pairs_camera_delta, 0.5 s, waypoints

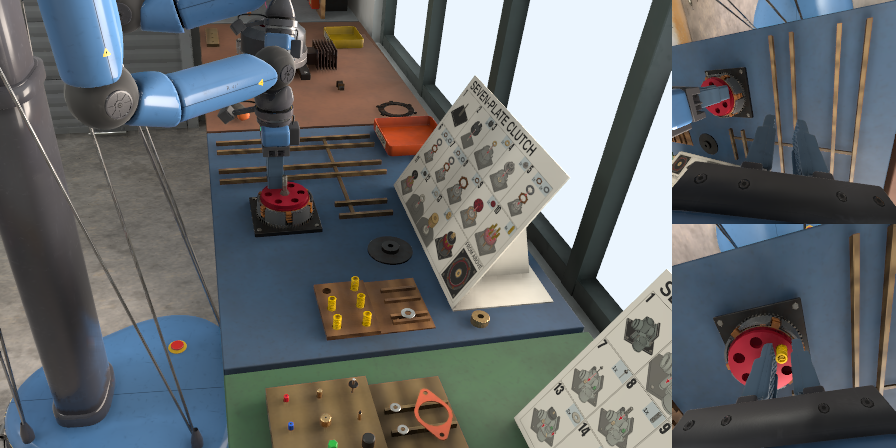R -119 -89 1220, -5 82 57, -16 -57 81, 21. L -123 -271 1320, -7 97 25, 5 -25 97, 24. Base. Camera 697, 4 -82 -57

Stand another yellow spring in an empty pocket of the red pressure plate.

R: position x=+11 y=-44 z=-48 rotation rx=-0.1 ry=+0.2 rz=+0.0 grip=+1 | L: position x=+0 y=+0 z=-1 | base forward=+0 left=+0 turn_left=+0.0
